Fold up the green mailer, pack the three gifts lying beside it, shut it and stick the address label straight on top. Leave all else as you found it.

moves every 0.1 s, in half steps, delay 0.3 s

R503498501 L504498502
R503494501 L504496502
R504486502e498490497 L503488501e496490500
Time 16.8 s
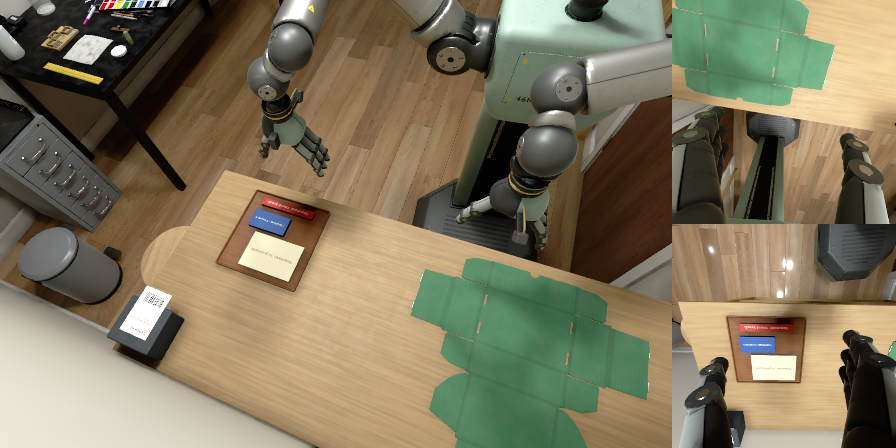C562 R459682389500600499596500472126t500425645i523574647m500574647r477574647e492597457 L565676337500600500404500527126t500576645i523426647m500426647r477426647e638596359

R504476502e498478497 L503476501e494478499
R504464502e498466497 L502464503e494468499
R502456503e500460496 L504458502e496462500
R503446501e501454494 L503448501e496456505
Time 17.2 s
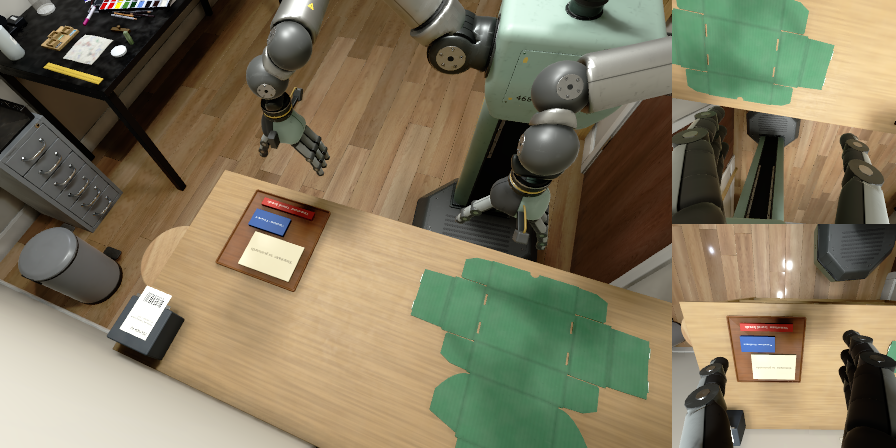C562 R459680389500600499596500472126t500425645i523574647m500574647r477574647e492594457 L565674337500600500404500527126t500576645i523426647m500426647r477426647e638594359

R503446501e503454493 L503446501e494454506
R503452501e501456494 L504452502e495458503
R502458503e500460496 L504458502e496462500
R501456502e500460496 L503458501e496462500
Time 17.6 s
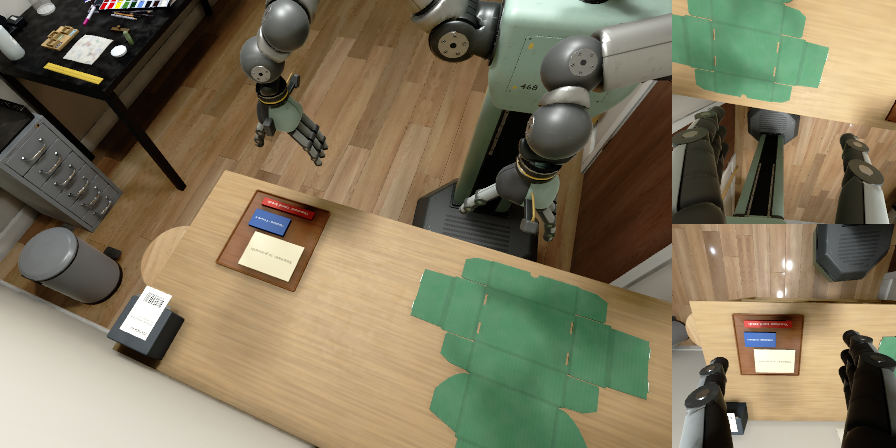C562 R459669389500600499596500472126t500425645i523574647m500574647r477574647e493584457 L565663337500600500404500527126t500576645i523426647m500426647r477426647e638584360

R503458501e497462495 L503460501e496462500
R504456502e497460495 L502458503e496460500
R504456502e498458497 L504456502e496460500
R504454502e500458496 L504456502e496460500
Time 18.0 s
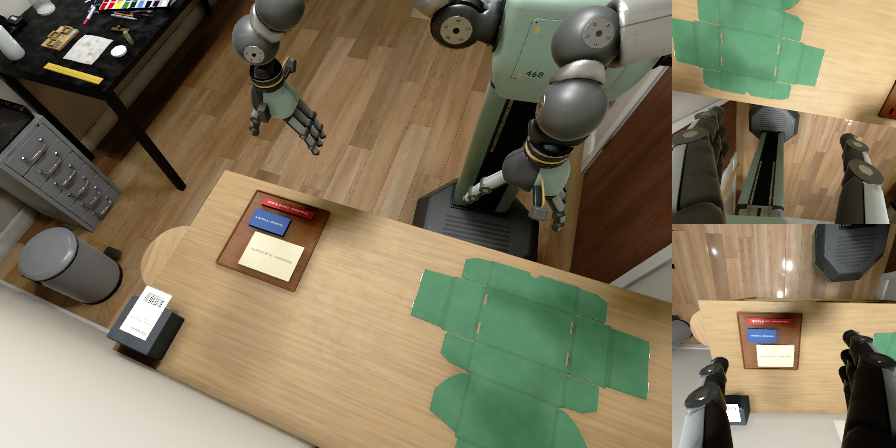C562 R458660389500600499596500472126t500425645i523574647m500574647r477574647e493576457 L565654337500600500404500527126t500576645i523426647m500426647r477426647e638575360

R504458502e497460495 L504460502e494462499
R503458501e498460494 L504458502e496460500
R503458501e498458494 L503456501e496460500
R504456502e500458496 L503456501e496460500
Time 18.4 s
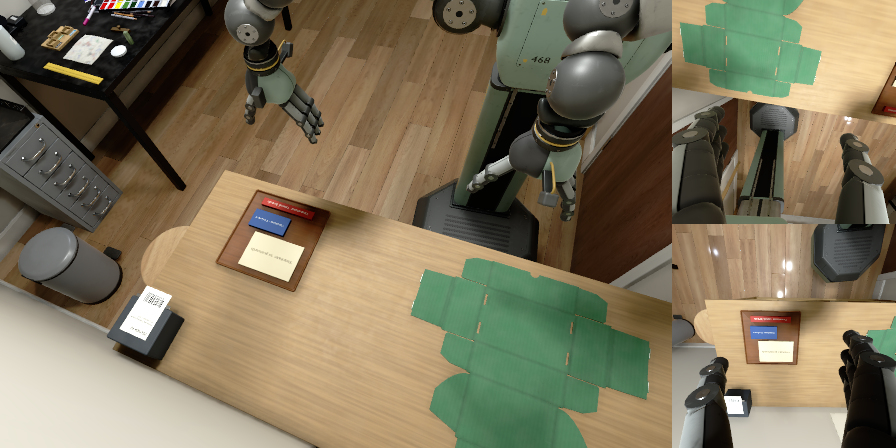C562 R459651389500600499596500472126t500425645i523574647m500574647r477574647e493567457 L565645337500600500404500527126t500576645i523426647m500426647r477426647e638566359

R504456502e498460497 L504458502e494460499
R504456502e497460495 L504458502e496460500
R504456502e498458494 L502456503e496460500
R501460502e497462495 L504462502e494462499
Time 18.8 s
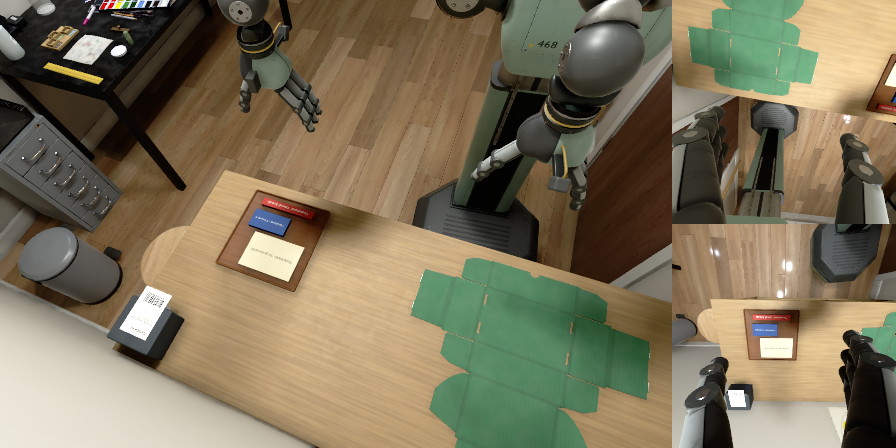C562 R459642389500600500596500472126t500425645i523574647m500574647r477574647e493557457 L565636337500600500404500527126t500576645i523426647m500426647r477426647e638557359

R501470502e492466495 L504472502e496466493
R504484502e493480497 L503484501e496482493
hold
hold
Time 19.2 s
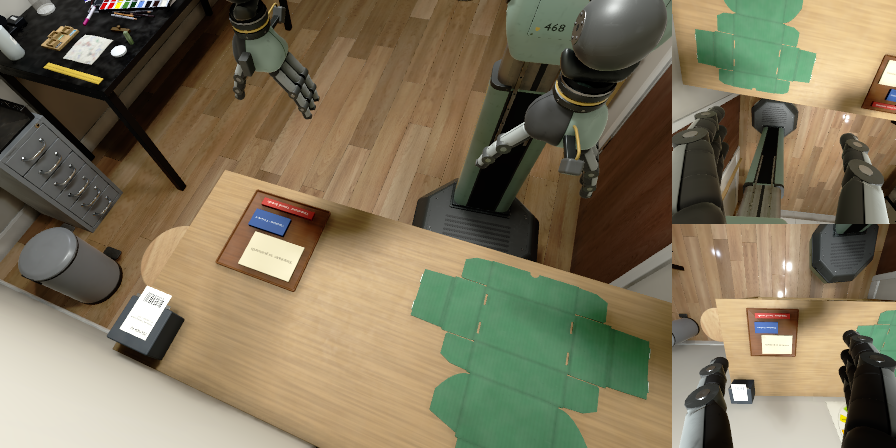C562 R458634389500600499596500472126t500425645i523574647m500574647r477574647e492549457 L565628337500600500404500527126t500576645i523426647m500426647r477426647e638548359

hold
hold
hold
B500498500
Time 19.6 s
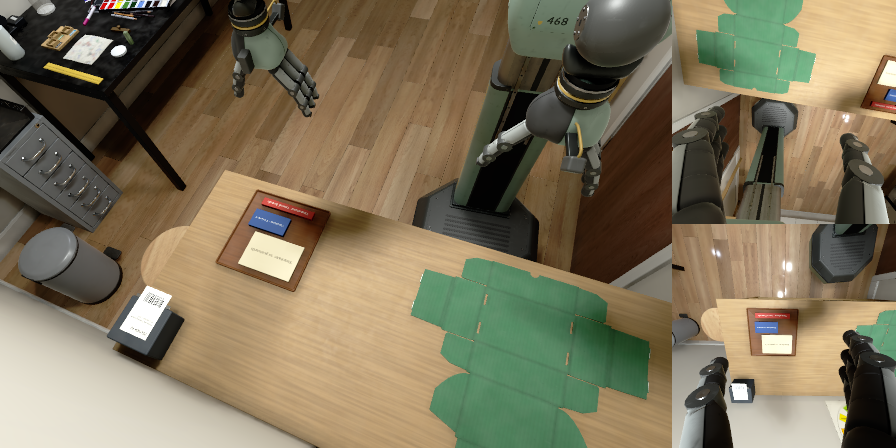C562 R458634389500600499596500472126t500425645i523574647m500574647r477574647e492548457 L565628337500600500404500527126t500576645i523426647m500426647r477426647e638548358

R503496501 L504498502 B499492500
B498482500
B498471500
B497461499
B496454499
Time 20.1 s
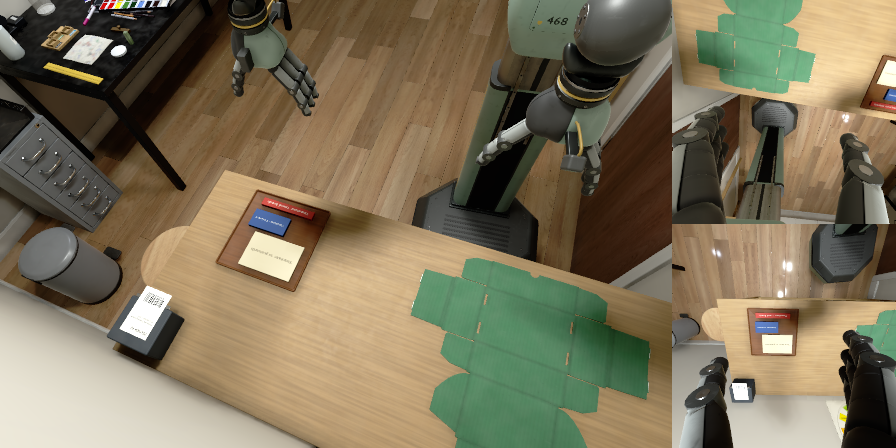C562 R457633390500600500596500472126t500425645i523574647m500574647r477574647e489548458 L564628337500600501404500527126t500576645i523426647m500426647r477426647e635548360

B495449499
B495446500
B496446500
B496448499
